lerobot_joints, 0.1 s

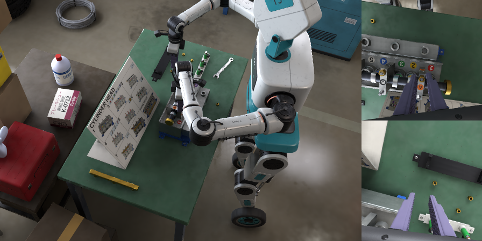R joints 80 47 -85 96 -96 89 -124, 485 -246 922, -1 0 -100, -13 -99 0, 32. L joints 93 24 -91 100 93 -89 -102, 433 61 982, 1 0 -100, -2 100 0, 21. Torso joints 402. Base. Camera 401 1168 2517, 1 -56 -83, -100 -8 4
{"right_j1.pos": 80.3, "right_j2.pos": 47.4, "right_j3.pos": -84.9, "right_j4.pos": 95.5, "right_j5.pos": -96.3, "right_j6.pos": 88.7, "right_j7.pos": -124.3, "right_grip.pos": 25, "left_j1.pos": 93.2, "left_j2.pos": 23.9, "left_j3.pos": -91.4, "left_j4.pos": 100.3, "left_j5.pos": 92.6, "left_j6.pos": -89.1, "left_j7.pos": -102.2, "left_grip.pos": 16, "t1.pos": 402.2, "forward.pos": 0.0, "left.pos": 0.0, "turn_left.pos": 0.0}

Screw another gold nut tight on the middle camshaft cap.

{"right_j1.pos": 80.3, "right_j2.pos": 47.4, "right_j3.pos": -84.9, "right_j4.pos": 95.5, "right_j5.pos": -96.3, "right_j6.pos": 88.8, "right_j7.pos": -124.3, "right_grip.pos": 25, "left_j1.pos": 93.9, "left_j2.pos": 23.7, "left_j3.pos": -92.1, "left_j4.pos": 100.2, "left_j5.pos": 93.0, "left_j6.pos": -88.8, "left_j7.pos": -73.1, "left_grip.pos": 16, "t1.pos": 401.5, "forward.pos": 0.0, "left.pos": 0.0, "turn_left.pos": 0.0}
